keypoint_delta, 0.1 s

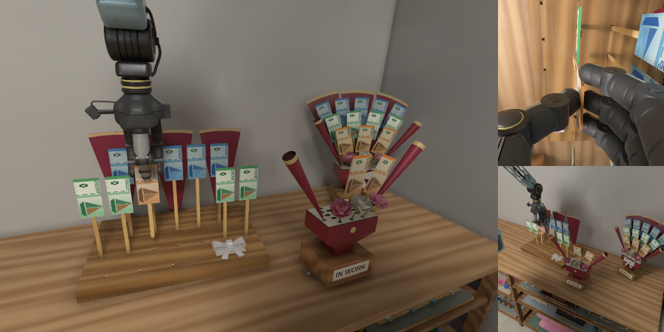R -240 224 605, -2 100 7, -29 -7 95, 0, tips 0 -11 175, 30 6 178, 0 9 178, -30 7 177. Base. Camera 490, 1 33 94, 100 -3 0

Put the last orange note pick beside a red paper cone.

R500493501501499499501499499t500513493i500492497m500492497r500492497 B500500500
